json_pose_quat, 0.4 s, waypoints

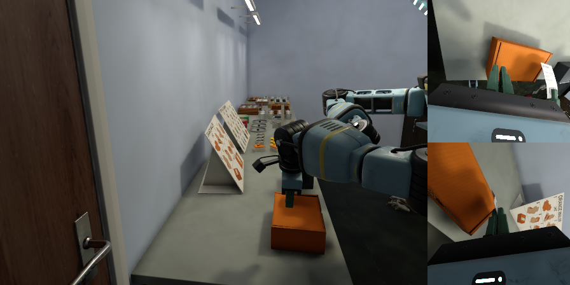R 479 -137 183, 77 -11 -63, 60 -23 77, 0. L 553 52 167, -1 -29 -96, -7 -95 29, 5. Base. Camera 647 817 552, 14 -95 -27, -99 -13 -4
{"right": {"position": [0.479, -0.137, 0.183], "rotation": [0.306, 0.723, 0.540, 0.303], "gripper": 0.000}, "left": {"position": [0.553, 0.052, 0.167], "rotation": [0.148, 0.988, -0.037, -0.001], "gripper": 0.005}, "base": [0.000, 0.000, 0.000]}

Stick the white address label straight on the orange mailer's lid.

{"right": {"position": [0.490, -0.097, 0.163], "rotation": [0.370, 0.644, 0.580, 0.334], "gripper": 0.001}, "left": {"position": [0.581, -0.005, 0.154], "rotation": [0.189, 0.980, -0.043, -0.051], "gripper": 0.000}}
